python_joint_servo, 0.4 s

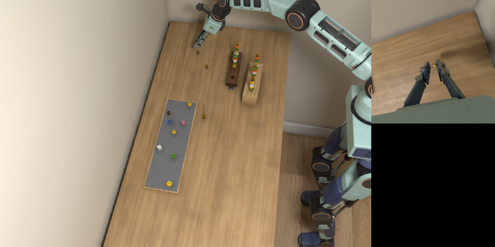R joints 32 69 -3 47 23 44 -45, 720 -371 75, 43 -1 -90, -2 -100 0, 20. Torso joints 439. Base. Camera 483 1000 1468, 13 -55 -83, -98 -18 -3
arm.servo_j([0.558, 1.208, -0.047, 0.816, 0.397, 0.768, -0.779])
arm.gripper.move(0.020)
torso.move(0.439)
base.move(0.000, 0.000, 0.000)

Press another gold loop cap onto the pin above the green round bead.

arm.servo_j([0.557, 1.227, -0.047, 0.798, 0.396, 0.767, -0.778])
